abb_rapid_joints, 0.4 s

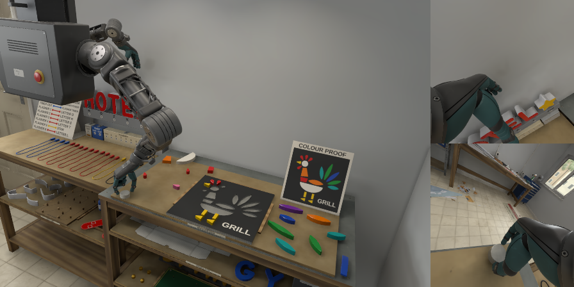R joints -33 59 -28 122 65 -69 -111, 83 -250 41, 1 1 -100, -78 62 0, 28, tips 15 17 124, 15 76 125, 7 44 74, -10 40 66. L joints 82 31 -67 110 53 -98 68, 540 61 481, 0 0 -100, -100 0 0, 96, tips 15 12 123, 21 -106 124, 4 -106 125, -13 -107 122. Torso joints 596. Base. Camera -759 -1003 737, 85 35 -38, 41 -91 7
T_ROB_R: MoveAbsJ [-32.7,59.2,-28.5,121.9,65.5,-69.4,-110.6], vmax, fine, tool0;
T_ROB_R: g_MoveTo 28.1;
T_ROB_R: Set_thumb [15.1,17.1,124.0];
T_ROB_R: Set_index [15.2,76.5,125.2];
T_ROB_R: Set_middle [6.6,43.9,73.7];
T_ROB_R: Set_ring [-9.8,40.2,65.5];
T_ROB_L: MoveAbsJ [81.7,31.2,-67.4,109.6,53.0,-98.0,67.9], vmax, fine, tool0;
T_ROB_L: g_MoveTo 96.0;
T_ROB_L: Set_thumb [15.1,12.0,123.1];
T_ROB_L: Set_index [21.1,-105.7,124.2];
T_ROB_L: Set_middle [4.0,-106.2,125.3];
T_ROB_L: Set_ring [-12.5,-106.9,121.6];
Set_torso [596.1];
Set_base [0.0,0.0,0.0];

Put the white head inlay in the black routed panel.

T_ROB_R: MoveAbsJ [-32.2,58.4,-29.0,120.7,65.2,-69.3,-111.3], vmax, fine, tool0;
T_ROB_R: g_MoveTo 32.0;
T_ROB_R: Set_thumb [15.1,14.7,123.9];
T_ROB_R: Set_index [15.3,79.1,125.1];
T_ROB_R: Set_middle [6.6,44.0,74.8];
T_ROB_R: Set_ring [-9.8,40.2,66.4];
Set_base [0.1,0.0,0.0];
